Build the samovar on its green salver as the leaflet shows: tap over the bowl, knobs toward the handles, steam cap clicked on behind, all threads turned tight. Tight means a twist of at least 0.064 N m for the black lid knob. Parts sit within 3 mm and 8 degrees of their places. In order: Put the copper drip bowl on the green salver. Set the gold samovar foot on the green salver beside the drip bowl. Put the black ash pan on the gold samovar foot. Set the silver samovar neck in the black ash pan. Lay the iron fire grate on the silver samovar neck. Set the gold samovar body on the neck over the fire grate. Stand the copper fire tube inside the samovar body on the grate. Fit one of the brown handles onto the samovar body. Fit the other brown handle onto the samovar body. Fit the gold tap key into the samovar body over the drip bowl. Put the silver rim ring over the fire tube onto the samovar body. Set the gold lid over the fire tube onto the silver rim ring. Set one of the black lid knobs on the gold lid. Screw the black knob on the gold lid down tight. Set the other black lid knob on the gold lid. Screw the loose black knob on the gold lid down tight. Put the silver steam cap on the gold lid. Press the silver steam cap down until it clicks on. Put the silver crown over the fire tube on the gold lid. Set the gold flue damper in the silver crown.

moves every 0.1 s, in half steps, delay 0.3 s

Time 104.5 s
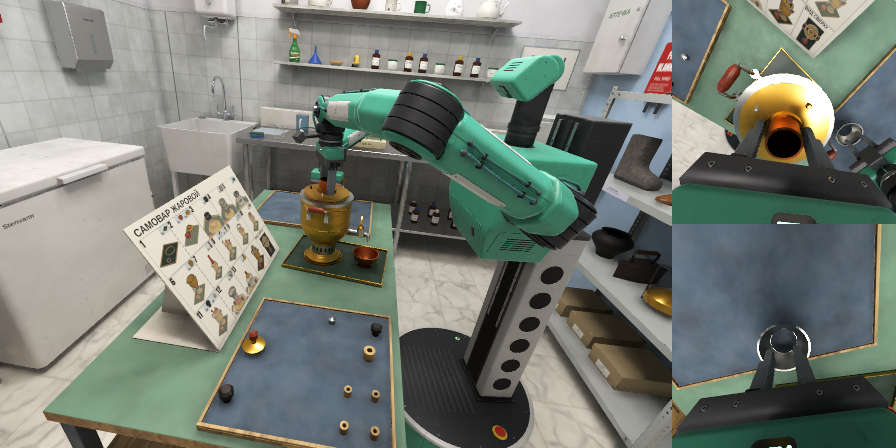C527 R497614524500600499598500478027e552541597 L498577465500600501469499595055e534514378

hold
hold
L501496498
hold
hold
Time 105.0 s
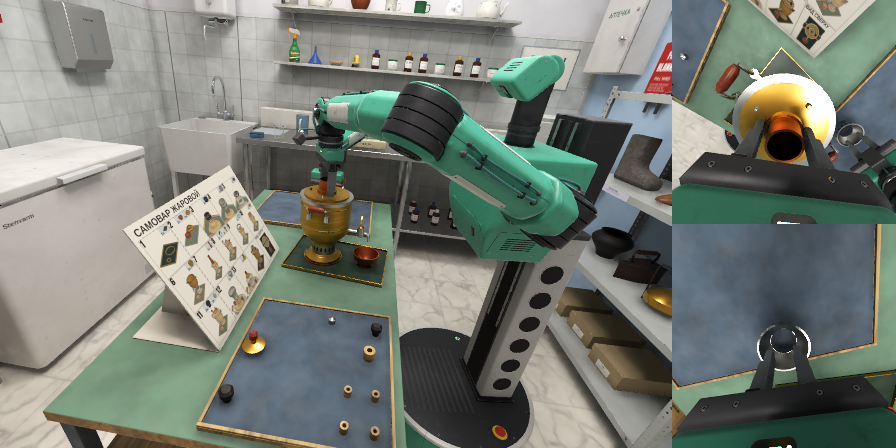C527 R497614524500600499598500478027e552541597 L498578465500600501469499595055e533515378

hold
R501496498502500501540 L504498498500500500510
R501496498502500501540
R502498497500500500540
R504498498500500500540
R503498500500500500529
hold
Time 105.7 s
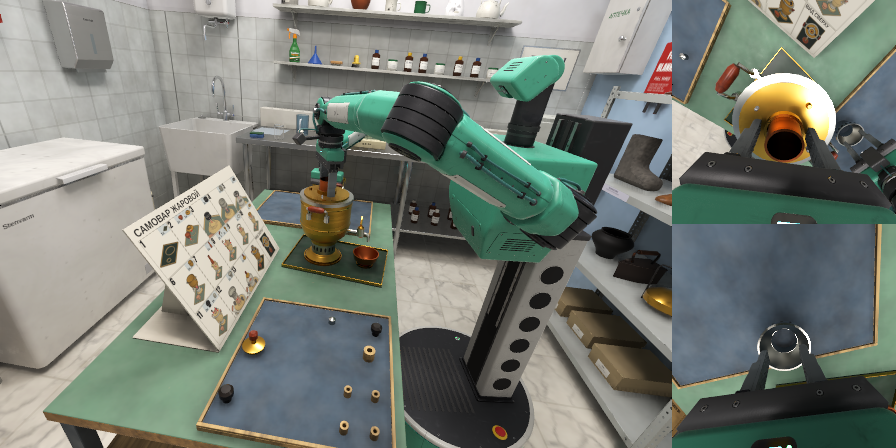C527 R497614524500600500598500478054e552541597 L498578465500600501469499595065e533515378

R501498498 L501496498
L502480497
L504458495
L508428489
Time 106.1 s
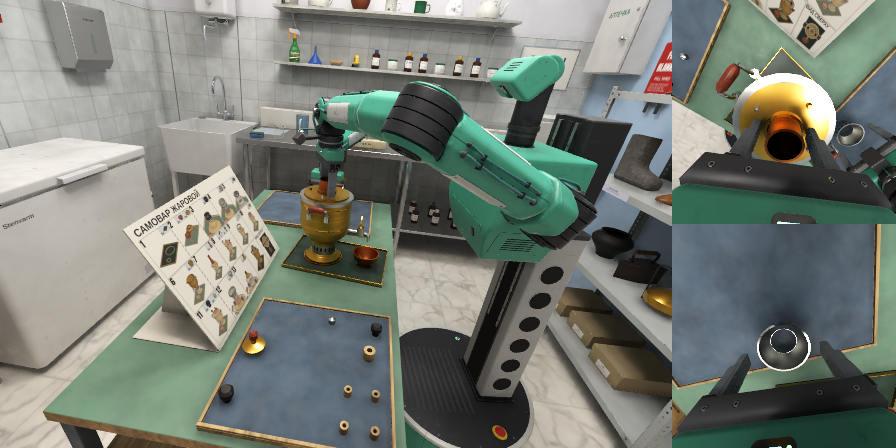C527 R497614524500600500598500478102e552541597 L498578465500600501469499595065e533515378

L511412478e524466488
L523430448500498500500
L534468419
L540512400500498500500
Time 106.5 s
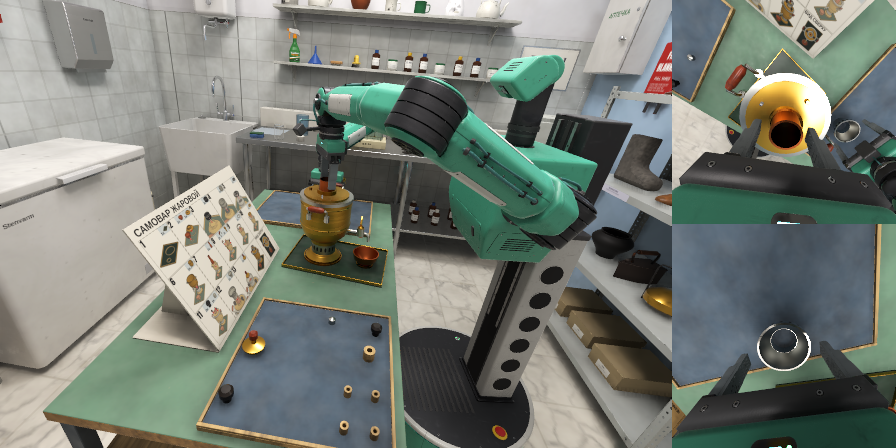C527 R497614524500600500598500478102e552541597 L498570464500600501469499595065e535512378

L542540397500496500500e535522404
L544556398e540528403
L545560397500496500500e543536403
L544562394e547544403
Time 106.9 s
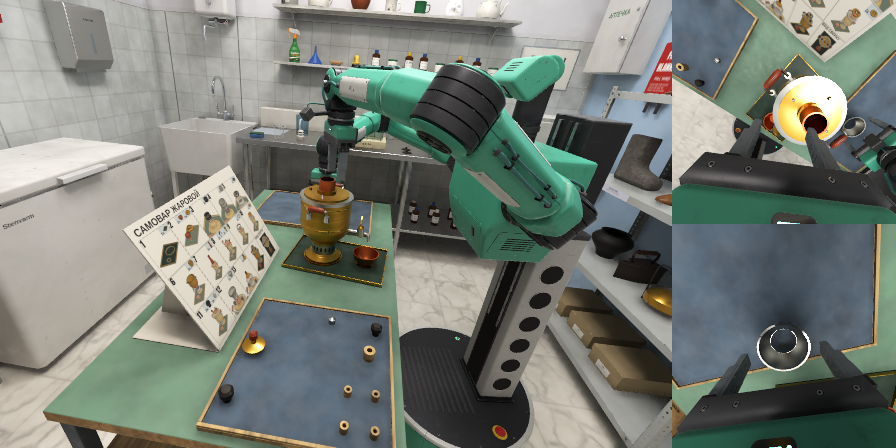C527 R497614524500600500598500478102e552541597 L504562449500600501468499595065e542509363

L544562394498498499500e552548407
L544562394498498499500e560552410
L546562395500496500500e568552416
L545560397
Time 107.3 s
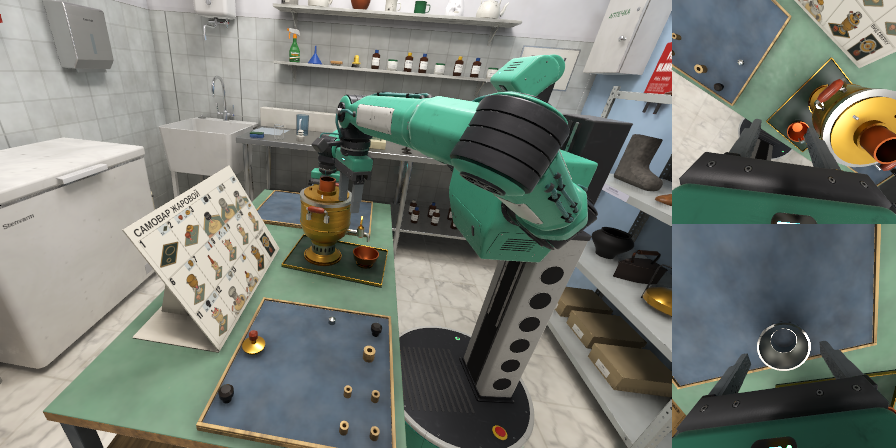C527 R497614524500600500598500478102e552541597 L512575427499600501466499594065e552516342

L541558402498498499500
L536558412498496499500
L532560425
L528568437
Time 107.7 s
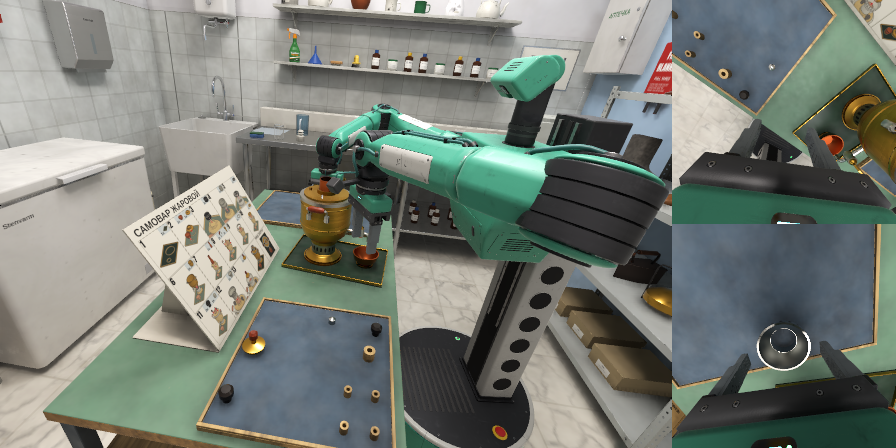C527 R497614523500600500598500478102e552541597 L520587408499600501464499593065e567527323

L525576449
L518582464e527532483
L511580478
L505560489
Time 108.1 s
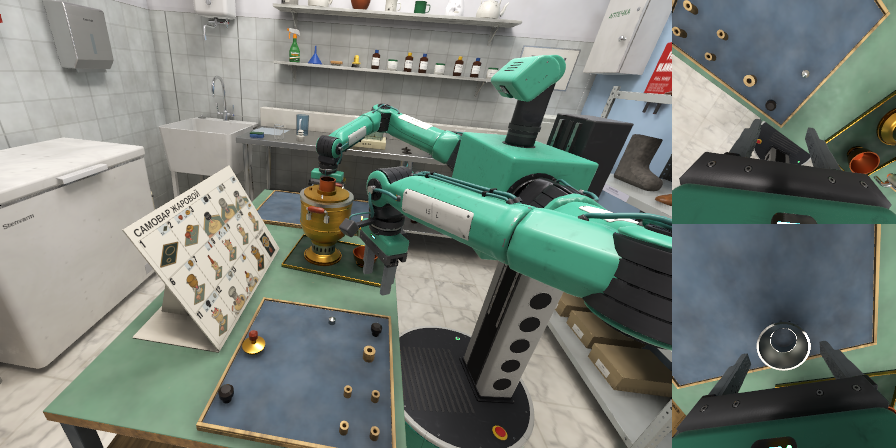C527 R497614523500600500598500478102e552541597 L527602388500600501462499593065e581540311

L502538497500498500500
L503518500
hold
hold
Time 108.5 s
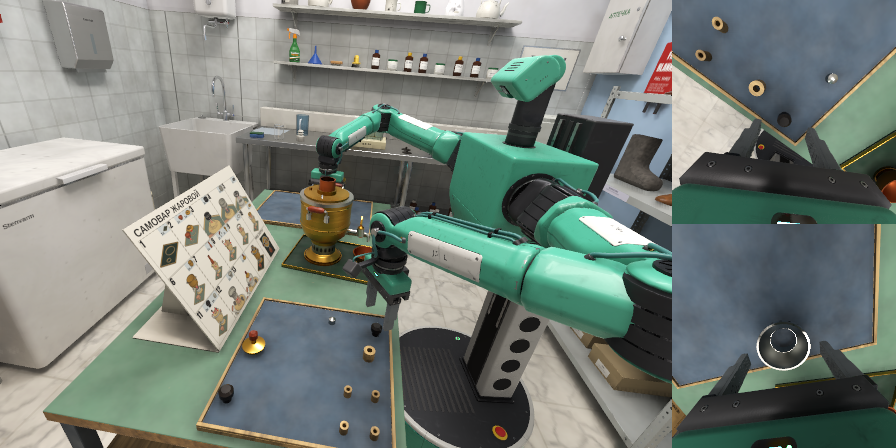C527 R497614523500600500598500478102e552541597 L530618382500600500462500593065e585546308

hold
hold
hold
L500498503
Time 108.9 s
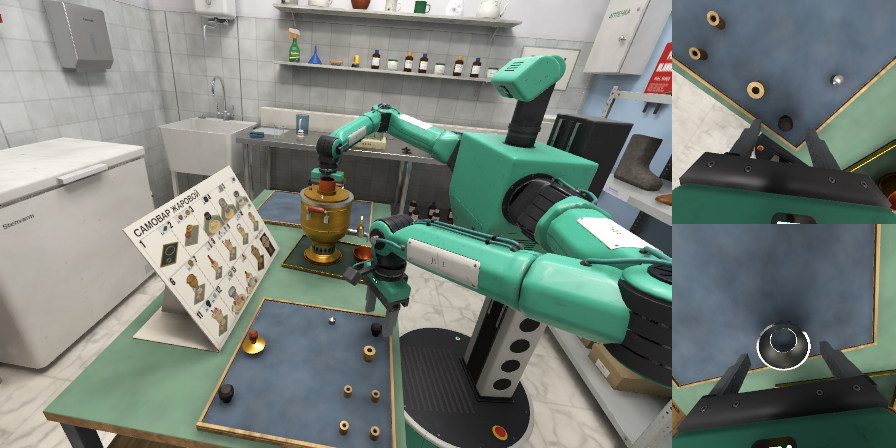C527 R497614523500600500598500478102e552541597 L530621382500600501461499592065e585547308

R502500504 L501498506
hold
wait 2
L502512501500500500477
L502524501
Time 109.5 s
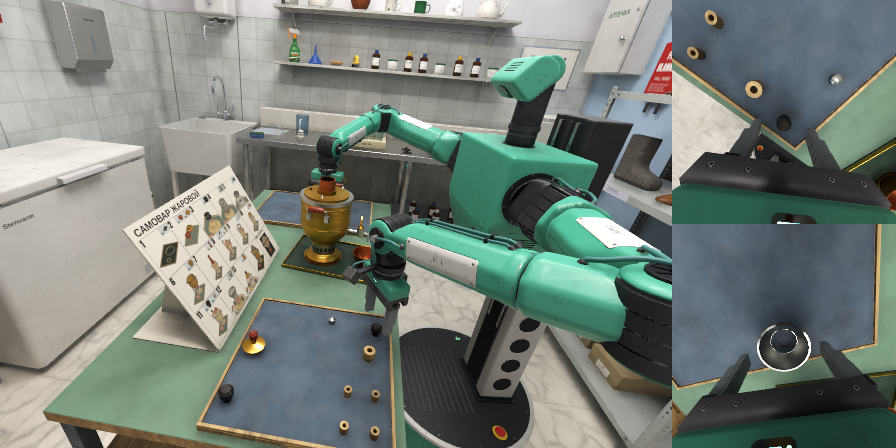C527 R497614524500600500598500478102e552541597 L530621383500600501461499592065e584547309

L502528501
L503524500
L503516500
hold
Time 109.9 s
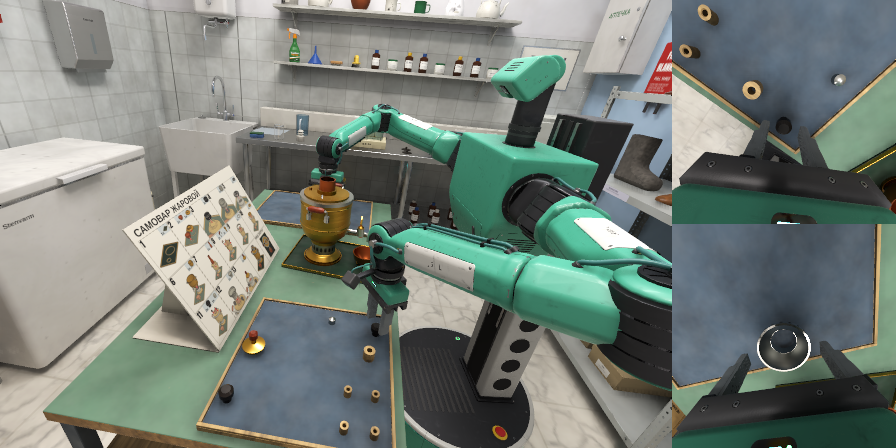C527 R497614524500600500598500478102e552541597 L530624383500600501461499592042e583548309

L502498501
hold
L502498501499500502478
hold
hold
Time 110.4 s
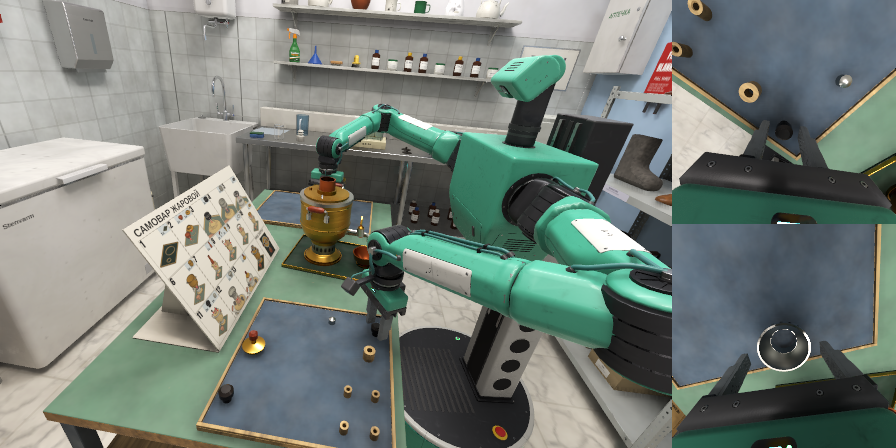C527 R497614524500600500598500478102e552541597 L530627383500600501461499592042e582549309

hold
L502496501
L502480501500500500495
L499458504
L495430511500496500500e496470505
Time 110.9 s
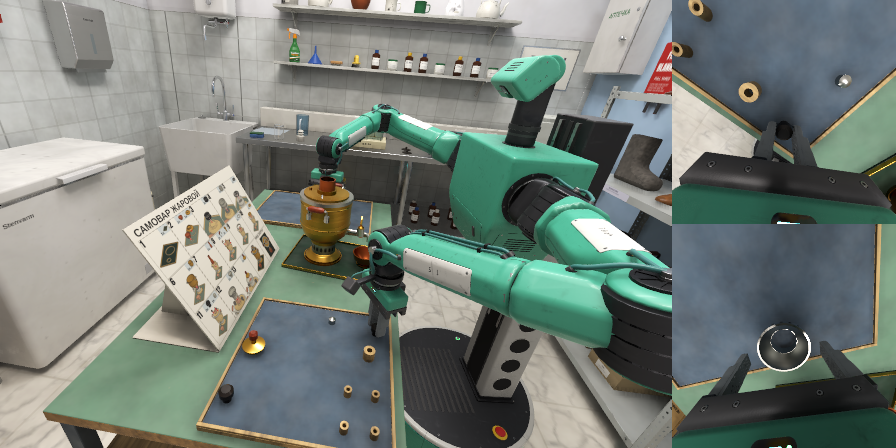C527 R497614524500600500598500478102e552541597 L530627383499600500461500592024e582549309

L491408523501490498500
L483402537500484500500
L475408551500480500500
L469418564500474500500
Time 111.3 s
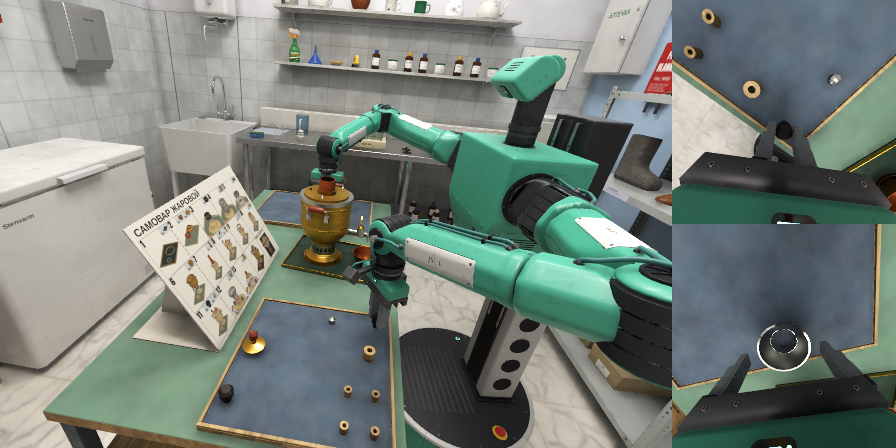C527 R497614524500600500598500478102e552541597 L529619384499600500460499592024e583546309

L463426575500468500500e429440555
L459430584500464500500e424434568
L455430591500462500500e425434577
L454430595500462500500e428438583
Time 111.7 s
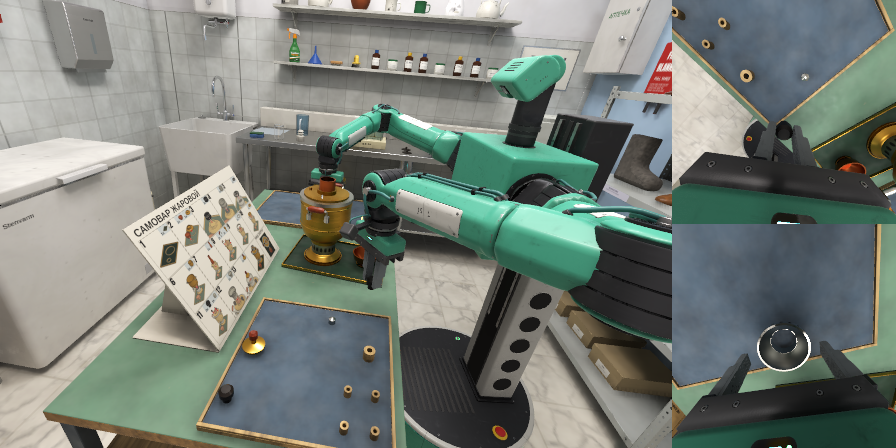C527 R497614524500600500598500478102e552541597 L524600394500600501447499585024e574536315

L454428595500462500500e435440586
L455428593499460502500e443444590
L455428593500460503500e451448593
L455430593502462501500e457452594
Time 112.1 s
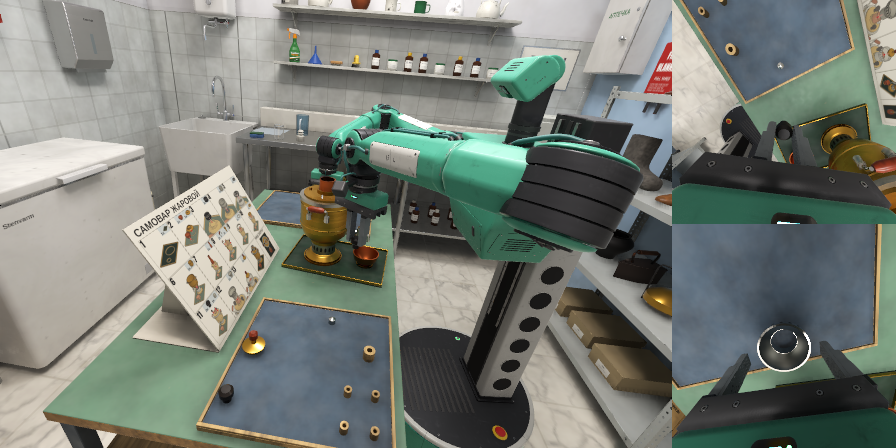C527 R497614524500600500598500478102e552541597 L515585413500600500426500568024e559522331

L455432591502462501500
L458440586499464502500
L461456578499466502500
L469496564502472501500
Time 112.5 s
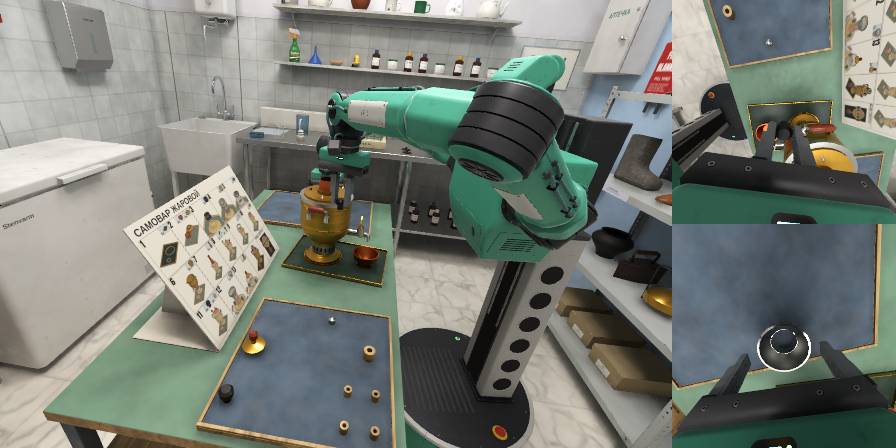C527 R497614524500600500598500478102e552541597 L505570433500600500410500544024e549510350

L476532547502480501500e474508550
L488544523502490501500e480512528
L497534508502496501500
L503518500
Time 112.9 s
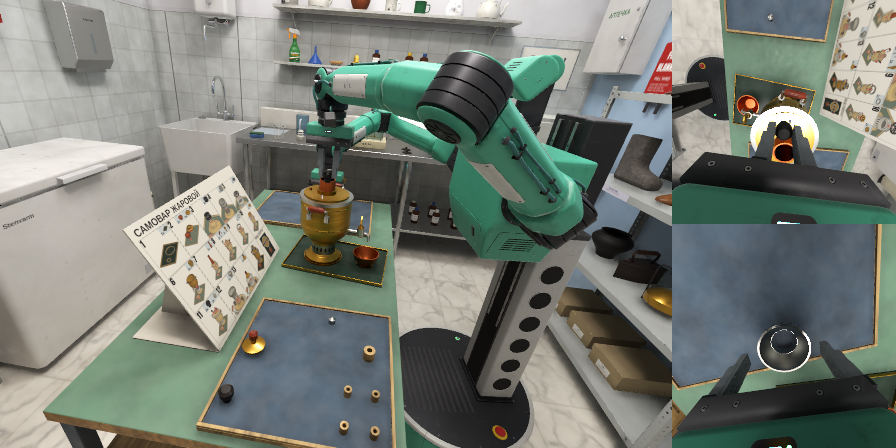C527 R497614524500600500598500478102e552541597 L497562450500600499402500520024e543505368

hold
hold
hold
L502498497
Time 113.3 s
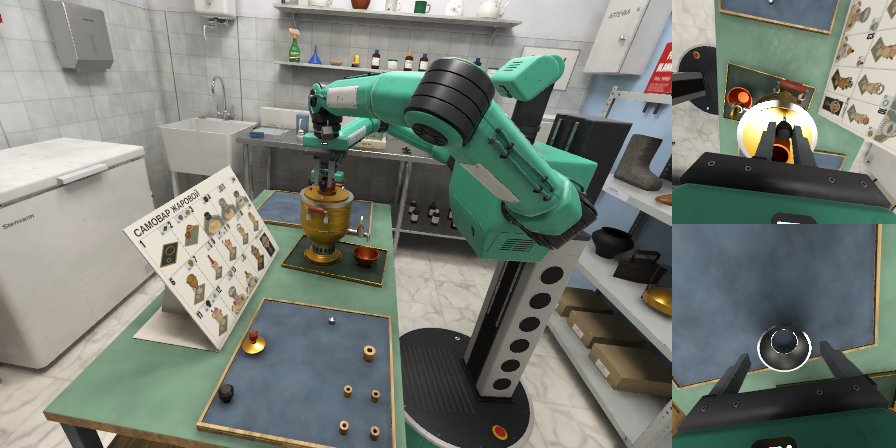C527 R497614524500600500598500478102e553541597 L495570454500600500401500515024e540507372

hold
L504498495
L504498495
hold
L502498497
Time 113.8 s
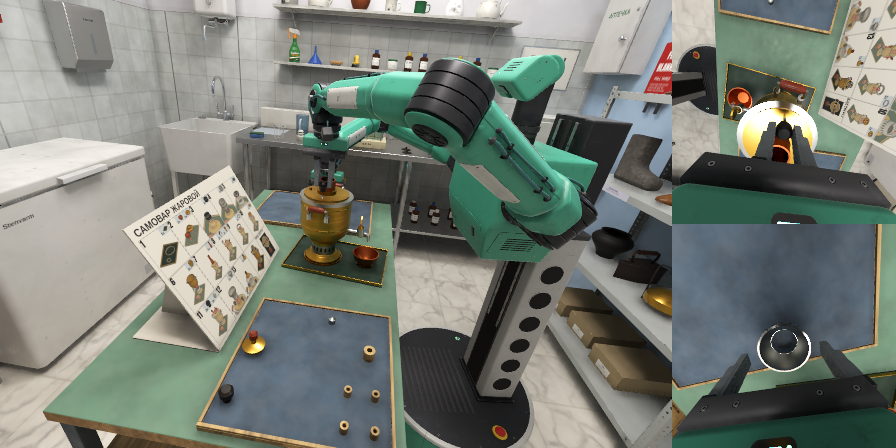C527 R497614524500600500598500478102e553541597 L495570453500600500401500516024e540507372

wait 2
L501502498
L500506497497500500500
L500508497
L501508498
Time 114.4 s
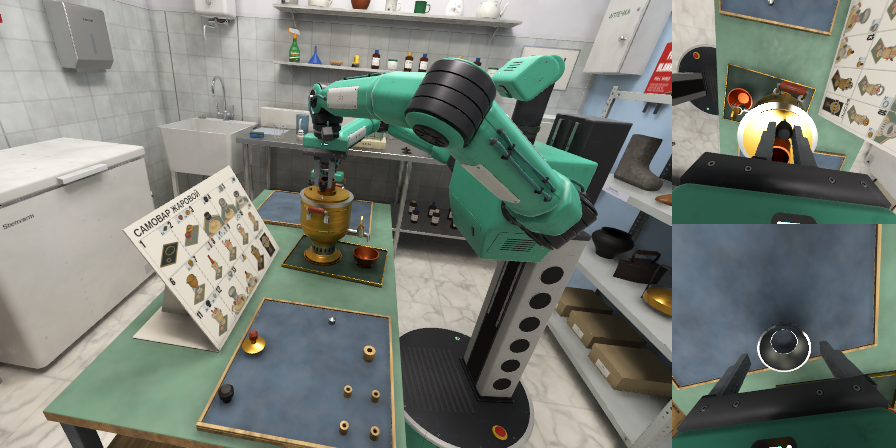C527 R497614524500600500598500478102e553541597 L495570453500600500401500516024e540507371

L501508498
L501510498
L503510500
L504508498
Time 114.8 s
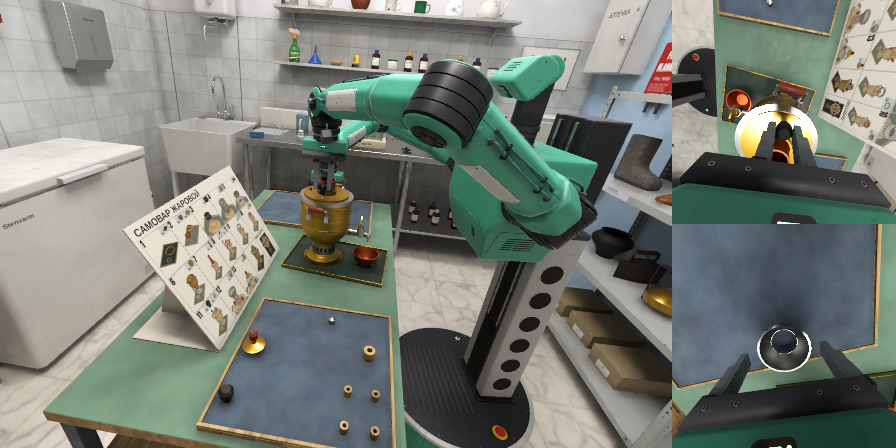C527 R497614524500600500598500478102e553541597 L495572453500600499401500516024e540507372

L502510497
L501506498
hold
hold
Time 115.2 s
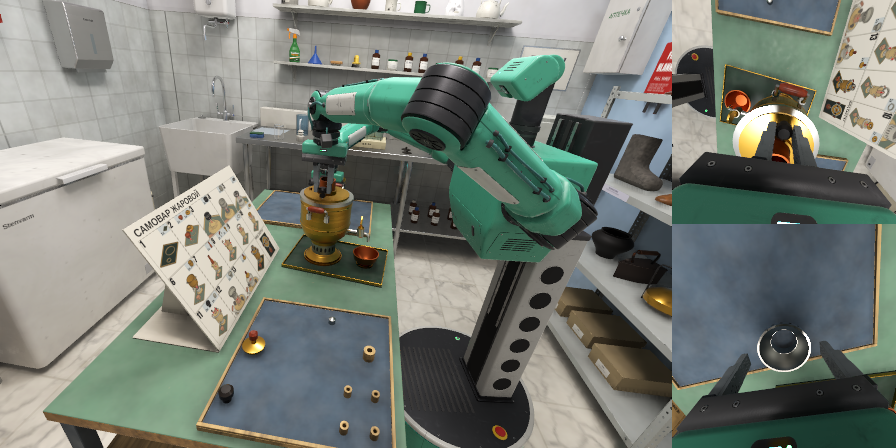C527 R497614524500600500598500478102e553541597 L495574453500600499401500516024e539508371

L503502500500546500500
L504502501500592500500e487526493
L504502501500612500500
L504502501500614500500e486532492
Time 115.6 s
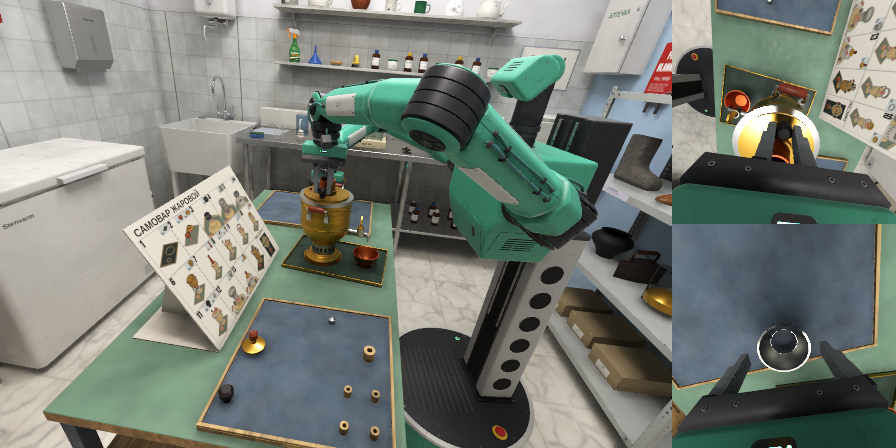C527 R497614524500600500598500478102e553541597 L495574453500600499402500519024e539509371

L504502501500616500500
L504502501500616500500
L503502500500614500500e485532494
L503502500498614499500
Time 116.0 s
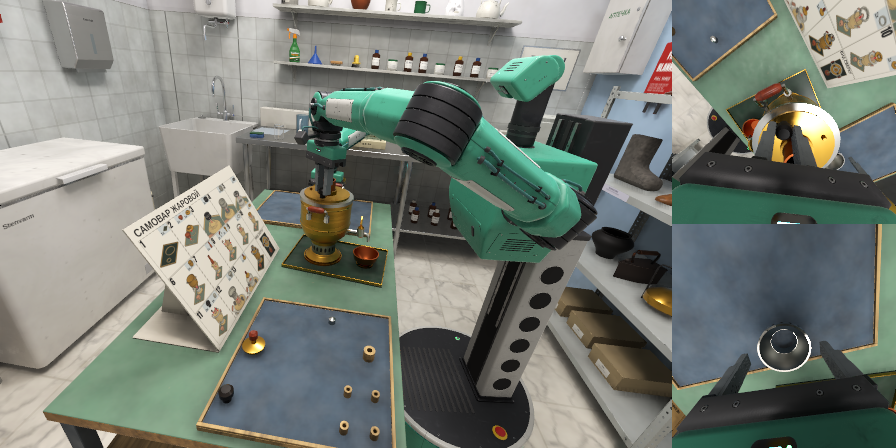C527 R497614524500600500598500478102e553541597 L495574453498600499437500577024e537514369

L504502501498616499500e488530496
L504502501500616500500
L504502501500614500500e490530497
L503502500498614499500
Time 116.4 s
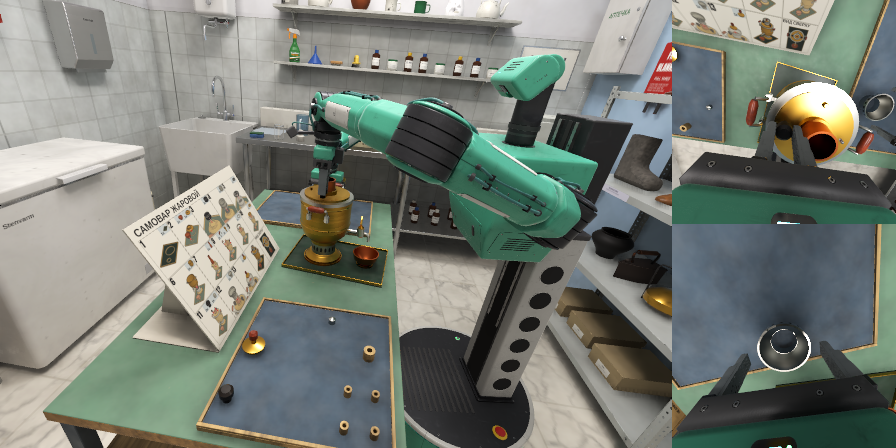C527 R497614524500600500598500478102e553541597 L495574453498600500525500597024e534520367

L504502501498616499500e490526500
L504502501500616500500
L506502499500614500500
L504502498500610500500e490524503
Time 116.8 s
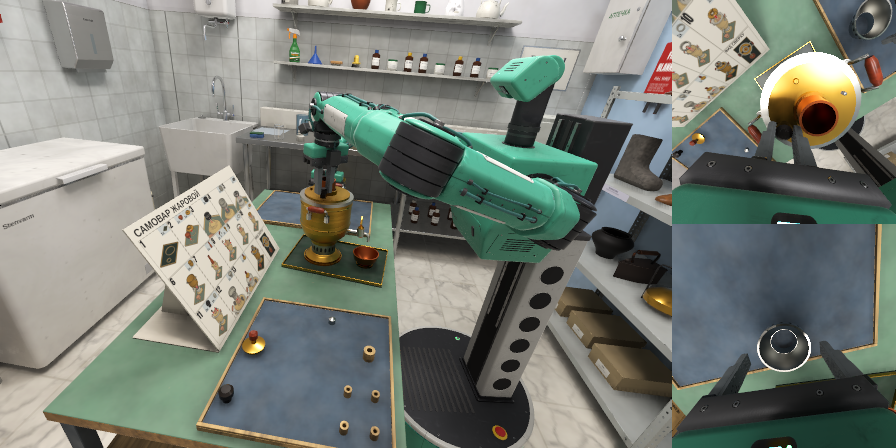C527 R497614524500600500598500478102e553541597 L495574453499600501588501547024e532526367

L503502500500584500500
L503502500500556500500
L503502500500542500500
L503502500500538500500
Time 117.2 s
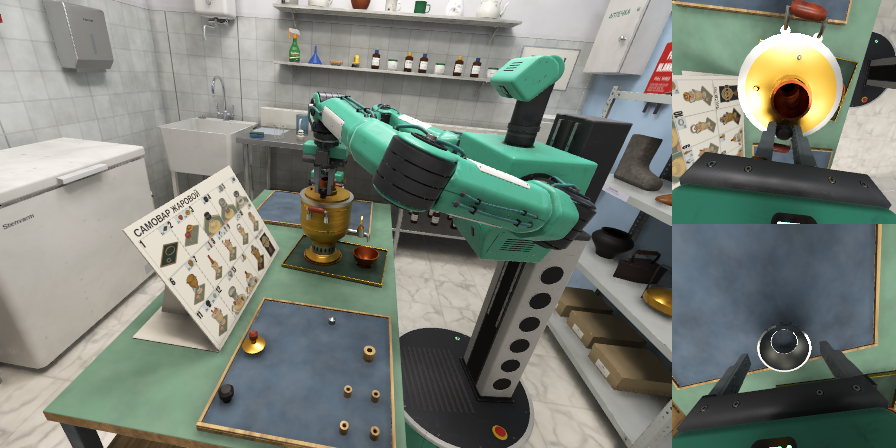C527 R497614524500600500598500478102e553541597 L495574453500600502597501477024e531531366

L503502500500538500500
L503502500500544500500
L504502498500570500500e494514505
L504502498498588499500
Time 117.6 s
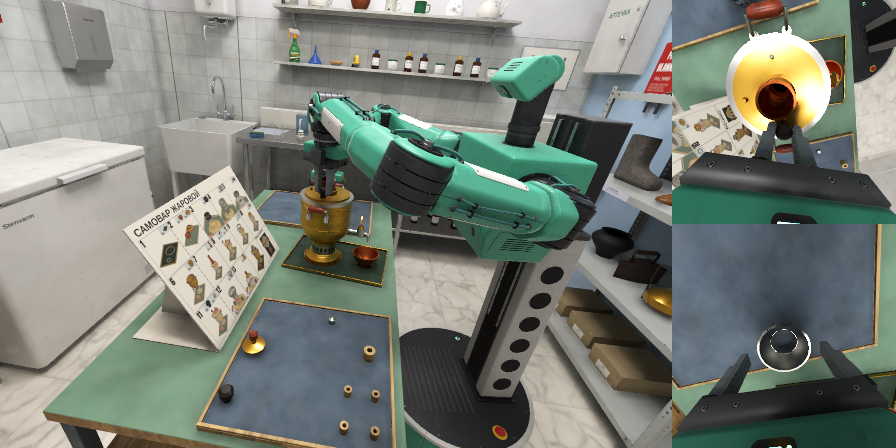C527 R497614524500600500598500478102e553541597 L495574453500600502583501445024e530533366

L504502498498564499500
L503502500500526500500
hold
hold
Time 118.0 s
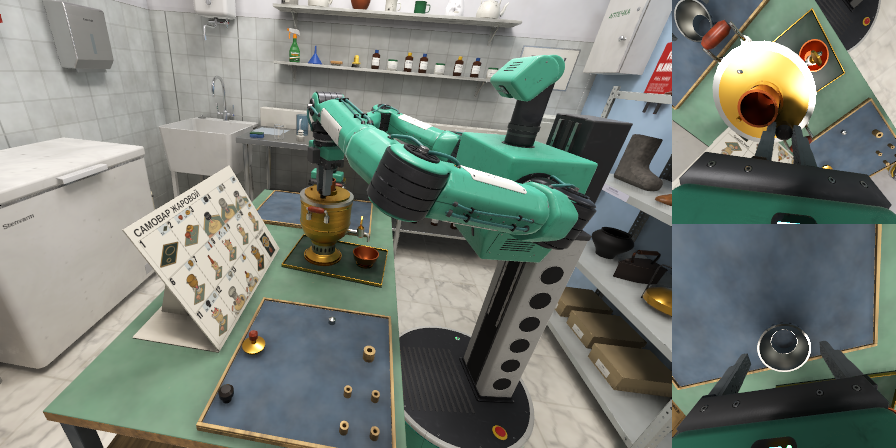C527 R497614524500600500598500478102e553541597 L496574453501600501544500410024e529535367

L501498498
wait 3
L503498500500500500510
L503498500500500500507
L503498500500498500500
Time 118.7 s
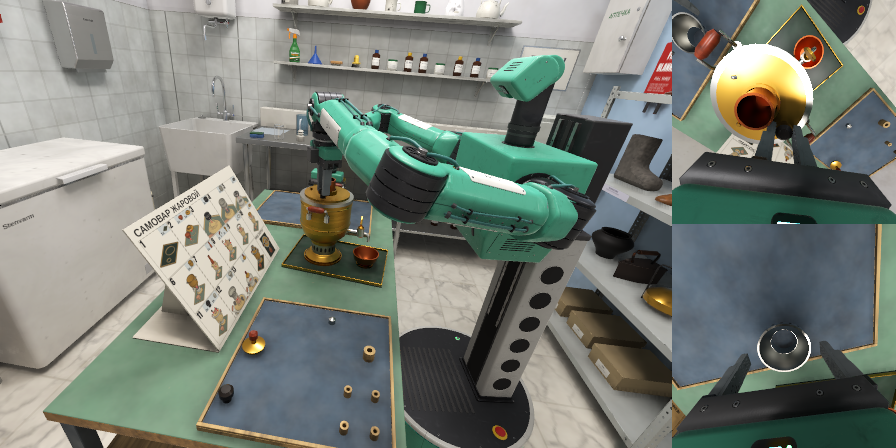C527 R497614524500600500598500478102e553541597 L495574453501600501539501408024e529536367

L502496497500478500500
L502490497499452502500
L502486497499422502500e504482501
L503482500502402501500e507476500
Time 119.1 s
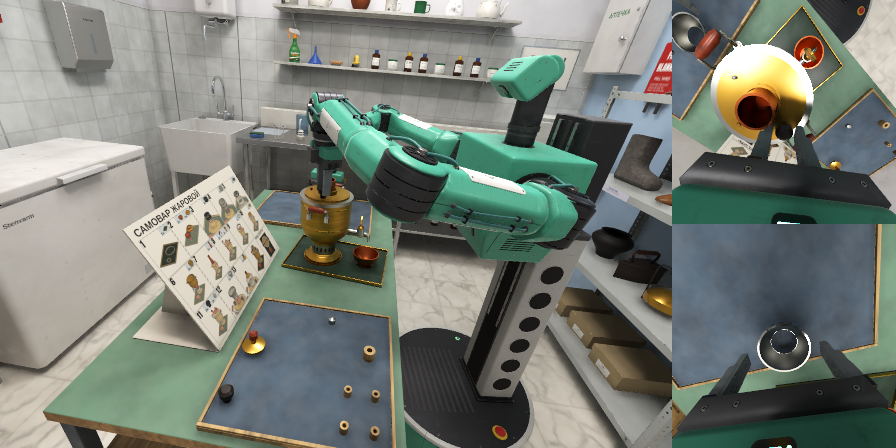C527 R497614524500600500598500478102e553541597 L496574453501600501541500409031e529536367

L501480498502394501500e507476500
L501480498500390500500e508472503
L501480498500390500500e508470506
L503482500500390500500e508472506
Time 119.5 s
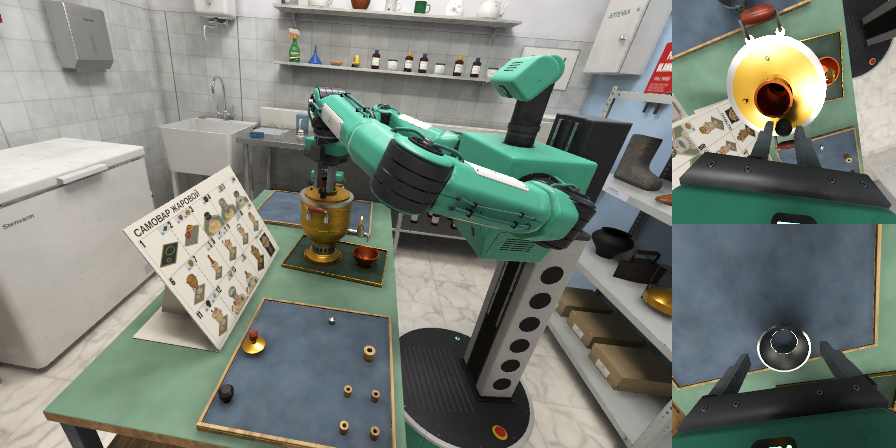C527 R497614524500600500598500478102e553541597 L495571453500600502585501448031e530533367

L503484500500390500500e508474506
L502488497499390502500e508474506
L502492497500390500500e508476506
L501496498500390500500e508476506
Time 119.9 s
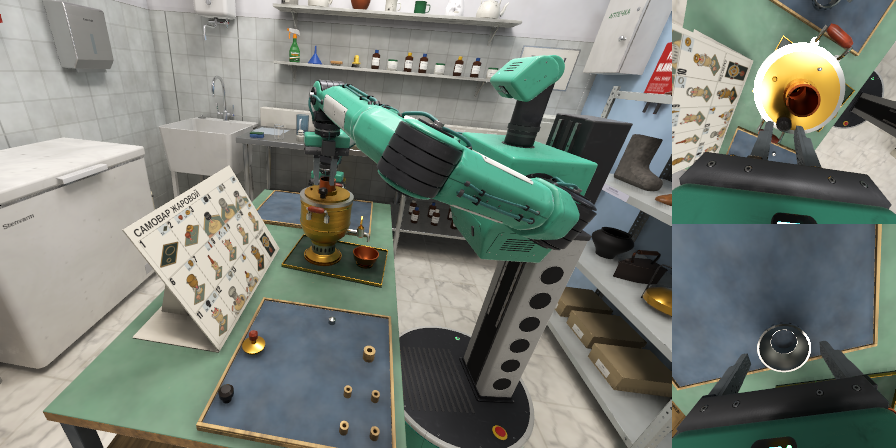C527 R497614524500600500598500478102e553541597 L495568453499600501597500525031e532526367

L501498498500390500500
L501498498500390500500e507478507
L502498497500390500500
L504498498500392500500e511474508
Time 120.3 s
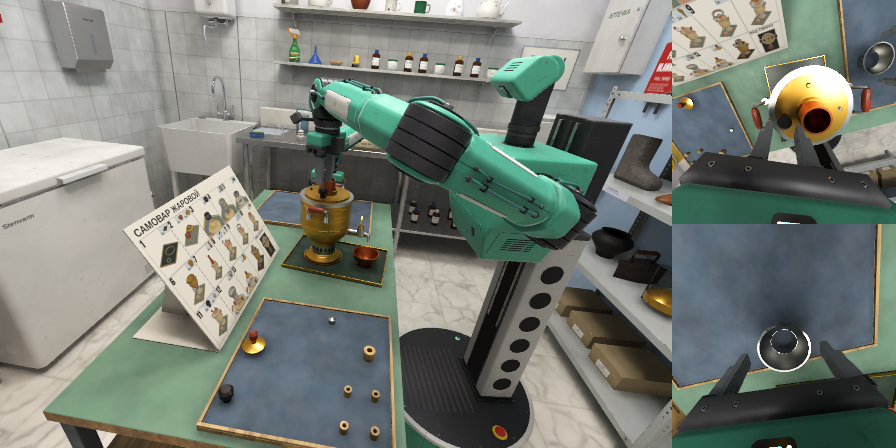C527 R497614524500600500598500478102e553541597 L495567453499600500549501587031e534520368

L503502500502392501500
L503504500502390501500e510476507
L501512498502390501500
L501520498502390501500e509480509
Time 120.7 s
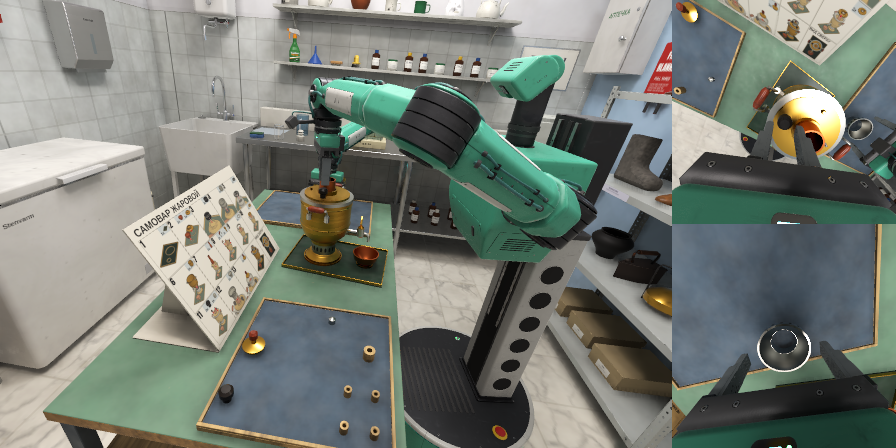C527 R497614524500600500598500478102e553541597 L495567453500600499472501596031e536515369

L502524497500390500500e509480511
L504522498500392500500e509480511
L503518500502412501500e506484509
L501514498502438501500e504490508
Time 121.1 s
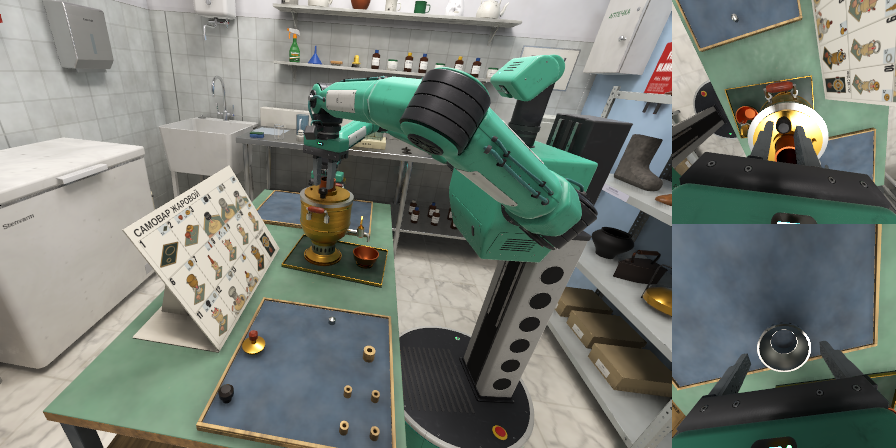C527 R497614524500600500598500478102e553541597 L495570453500600500411500546031e539510370

L501506498500466500500
L504502498500486500500
L503498500
hold
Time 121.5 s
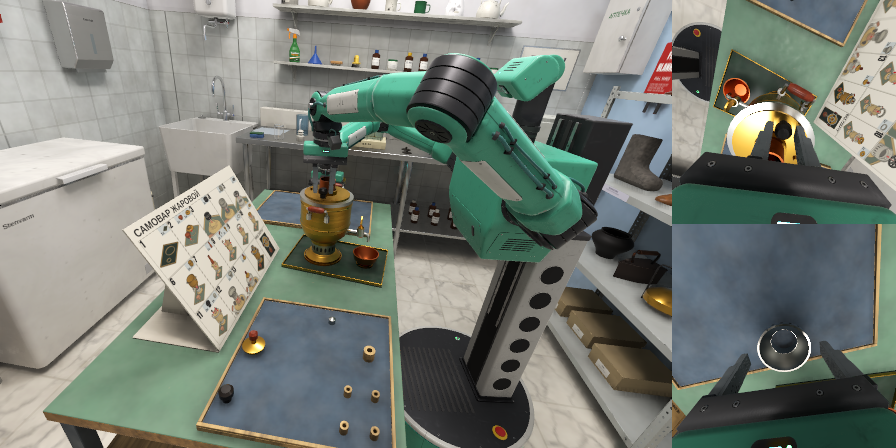C527 R497614524500600500598500478102e553541597 L495574453500600500400500494031e541506372

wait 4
L503498500
hold
hold
hold
L501498498500500500490
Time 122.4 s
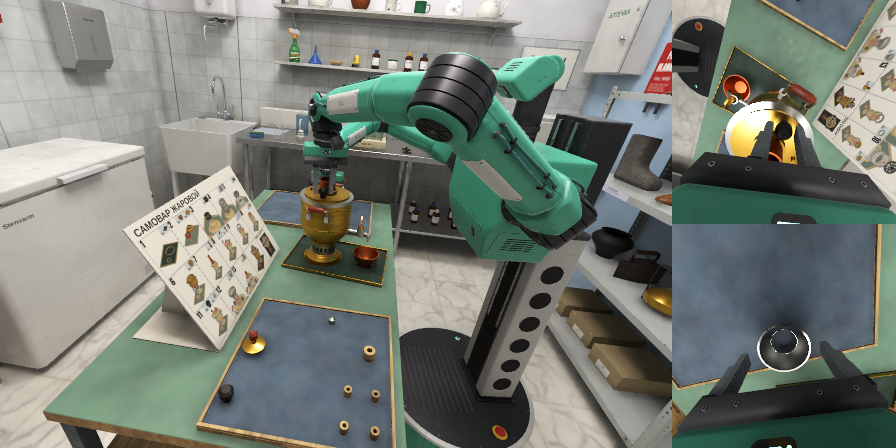C527 R497614524500600500598500478102e553541597 L495574453500600500401500488031e541505372

hold
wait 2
L503500500500516500496
L503500500500558500500
L504500498500592500500e484530491
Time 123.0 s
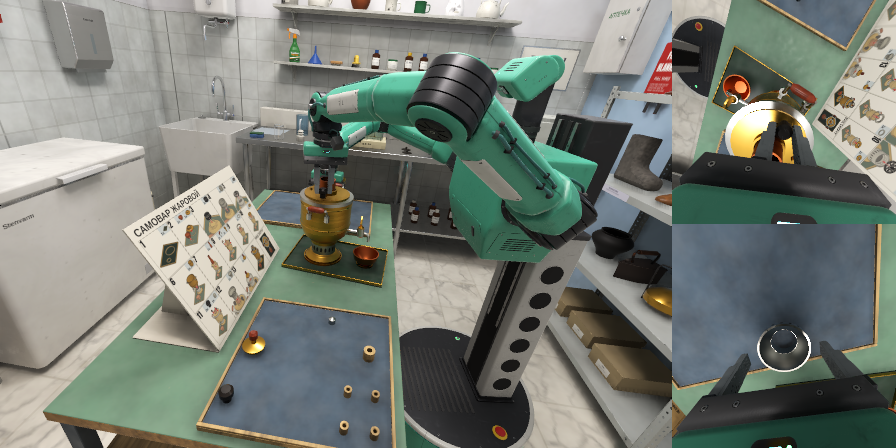C527 R497614524500600500598500478102e553541597 L495574453500600500401500488024e541505373

L502500497500606500500
L502500497500608500500
L501500498500608500500e483532493
L503500500500610500500
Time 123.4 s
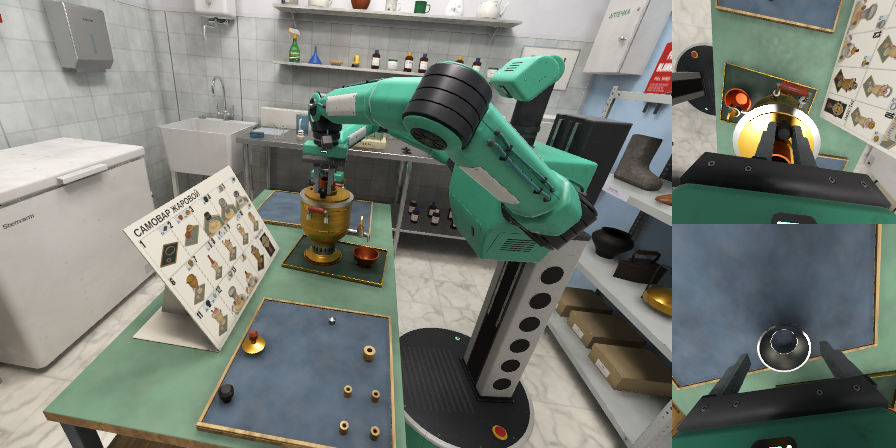C527 R497614524500600500598500478102e553541597 L495574453500600500403500524024e539509371

L503500500499610502500
L503500500499608502500e487528498
L501500498500608500500
L504500498498608499500
